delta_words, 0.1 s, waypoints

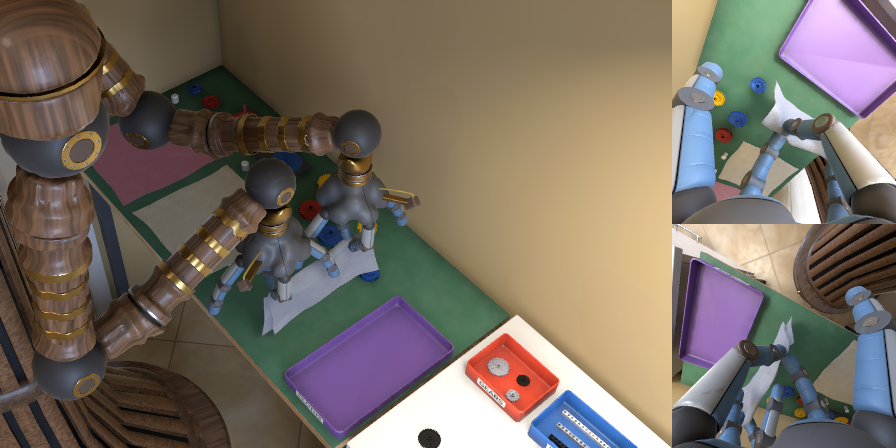R -75 1333 1005, 0 100 1, -38 -1 93, 0, tips 0 -9 176, 116 0 177, 0 10 176, -116 0 177. L 65 1334 1126, 0 100 1, 49 1 -87, 0, tips 0 12 176, 116 0 177, 0 -7 174, -116 0 177. Base. Camera 2297, 2 75 66, 100 -3 0

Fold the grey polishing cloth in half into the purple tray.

R right 6 up 1 near 7 tipaway 0t500515489i500500500m500475482r500500500 L right 6 up 3 near 6 cw 1t500494496i500500500m500509495r500500500 B501501500
